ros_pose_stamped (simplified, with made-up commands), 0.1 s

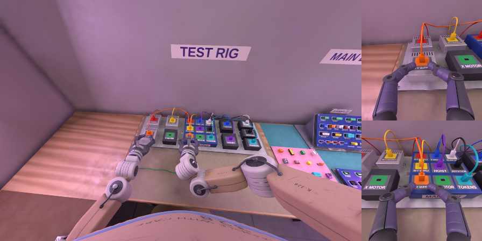R 464 -48 879, 86 -10 -50, -12 -99 0, 24, tips 0 -20 146, 0 20 147. L 483 194 877, 93 -7 -37, -8 -100 -1, 23, tips 0 20 146, 0 -20 146. Base. Head 0 48. Camera 95 1 1449, 67 0 -75, 0 -100 0
right_pose: {position: {x: 0.4638, y: -0.0477, z: 0.8786}, orientation: {x: 0.863, y: -0.052, z: 0.501, w: 0.031}}
right_gripper: {position: 0.0235}
right_thumb: {thumb_x: 0.0000, thumb_y: -0.0205, thumb_z: 0.1456}
right_index: {index_x: 0.0000, index_y: 0.0197, index_z: 0.1466}
left_pose: {position: {x: 0.4829, y: 0.1940, z: 0.8772}, orientation: {x: 0.828, y: -0.036, z: 0.560, w: 0.017}}
left_gripper: {position: 0.0234}
left_thumb: {thumb_x: 0.0000, thumb_y: 0.0204, thumb_z: 0.1461}
left_index: {index_x: 0.0000, index_y: -0.0196, index_z: 0.1465}
base: {forward: 0.0000, left: 0.0000, turn_left: 0.000}
head: {pan: 0.002, tilt: 0.839}

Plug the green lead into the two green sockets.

right_pose: {position: {x: 0.4641, y: -0.0480, z: 0.8810}, orientation: {x: 0.863, y: -0.052, z: 0.501, w: 0.031}}
right_gripper: {position: 0.0238}
right_thumb: {thumb_x: 0.0000, thumb_y: -0.0206, thumb_z: 0.1456}
right_index: {index_x: 0.0000, index_y: 0.0198, index_z: 0.1469}
left_pose: {position: {x: 0.4829, y: 0.1947, z: 0.8796}, orientation: {x: 0.828, y: -0.036, z: 0.560, w: 0.017}}
left_gripper: {position: 0.0238}
left_thumb: {thumb_x: 0.0000, thumb_y: 0.0207, thumb_z: 0.1462}
left_index: {index_x: 0.0000, index_y: -0.0191, index_z: 0.1466}
base: {forward: 0.0000, left: 0.0001, turn_left: 0.000}
